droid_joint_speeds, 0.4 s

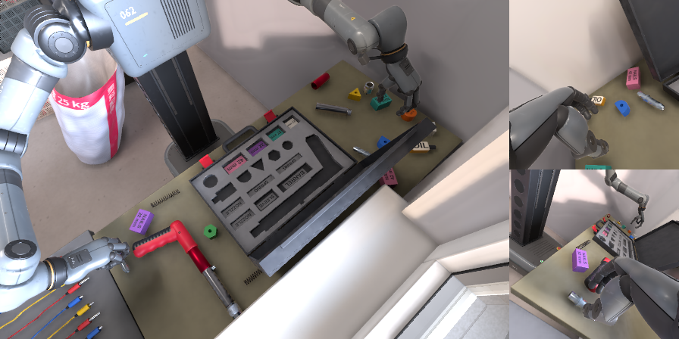R joints 3 63 5 91 100 -96 -86, 440 -453 61, 0 0 -100, 0 100 0, 29, tips 17 23 123, 25 68 125, 6 69 124, -13 40 66. L joints 13 59 -11 102 44 -65 29, 603 420 106, 0 -1 -100, -99 -11 0, 52, tips 17 -12 124, 27 -81 125, 6 -81 125, -13 -40 67. Torso joints 606. Base. Camera 793 -200 758, -39 24 -89, 63 77 -7

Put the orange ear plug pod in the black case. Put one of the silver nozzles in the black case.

[-0.01, 0.00, 0.00, 0.00, 0.00, 0.00, 0.00, 0.70, 0.000, 0.003, -0.001, 0.000, 0.000, 0.000, 0.000, 0.000, 0.000, 0.000, 0.000, 0.000, 0.31, -0.16, -0.10, -0.75, -0.28, 0.09, 0.27, 0.45, 0.000, 0.000, 0.000, 0.000, 0.000, 0.000, 0.000, 0.000, 0.000, 0.000, 0.000, 0.000, 0.000, 0.000, 0.000, 0.000]
